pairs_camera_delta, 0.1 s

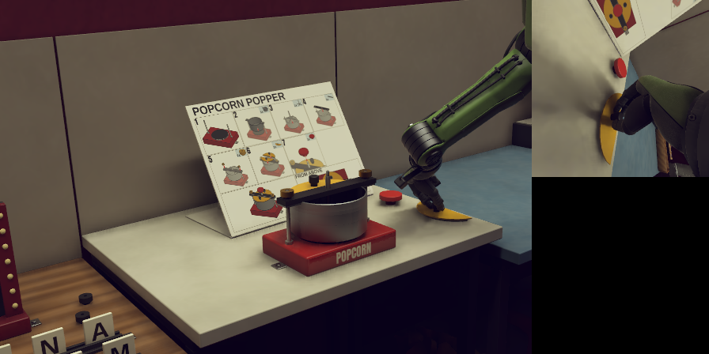R 372 57 1514, 56 72 40, -31 -27 91, 14, tips 15 30 124, 24 59 125, 7 59 125, -10 40 60. Base. Camera 528, -5 -96 -28

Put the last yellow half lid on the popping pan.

position x=+0 y=+0 z=+0 grip=-13 thumb thumb_x=+1 thumb_y=+9 thumb_z=-2 index index_x=-1 index_y=-6 index_z=-2 middle middle_x=+0 middle_y=-3 middle_z=-2 ring ring_x=+0 ring_y=+1 ring_z=-3 | base forward=+0 left=+0 turn_left=+0.0
